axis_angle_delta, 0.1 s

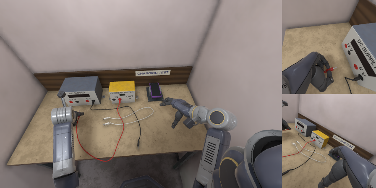R 381 -206 159, 16 34 -93, 96 17 23, 96, tips 15 -12 123, 21 106 124, 4 106 125, -13 107 122, -28 104 102. L 537 250 56, 50 -40 -77, -9 -91 41, 0, tips 17 -35 106, 19 -54 108, 7 -45 63, -10 -42 56, -22 -42 51. Base. Camera 108 -16 672, 64 -14 -76, -21 -98 0

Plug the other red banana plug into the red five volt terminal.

right position: 0.0 0.0 0.0; rotation: -0.92 -0.37 -0.15 0.1
left position: 0.5 -1.7 -0.9; rotation: -0.45 0.03 -0.89 6.7; gripper: 0.1; thumb: 0.2 -1.8 -1.1; index: 0.3 1.7 -1.2; middle: 0.0 0.0 0.0; ring: 0.0 0.0 0.0; little: 0.1 0.1 0.0
base: 0.0 0.0 0.0
